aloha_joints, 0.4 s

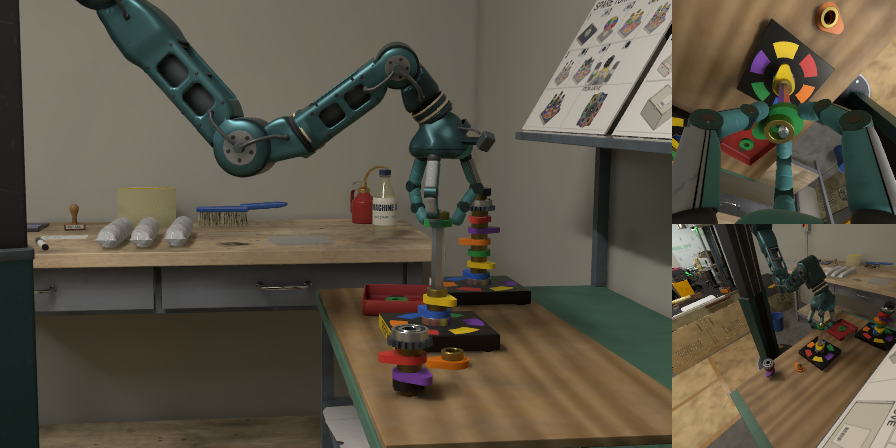R joints 38 35 91 12 -87 165, 517 -302 1089, 0 0 -100, -95 33 0, 39, tips 0 -27 152, 22 13 151, -27 16 152. Torso joints 823. Base. Camera -276 -1417 1250, 48 87 -13, 88 -48 0
[0.661, 0.605, 1.594, 0.215, -1.525, 2.881, 0.27, 0.000, -0.027, 0.152, 0.022, 0.013, 0.151, -0.027, 0.016, 0.152, 0.823, 0.000, 0.000, 0.000]

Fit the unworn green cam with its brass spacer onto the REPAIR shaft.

[0.660, 0.571, 1.552, 0.216, -1.449, 2.866, 0.16, -0.001, -0.005, 0.141, -0.002, 0.005, 0.139, 0.002, -0.006, 0.134, 0.823, 0.000, 0.000, 0.000]
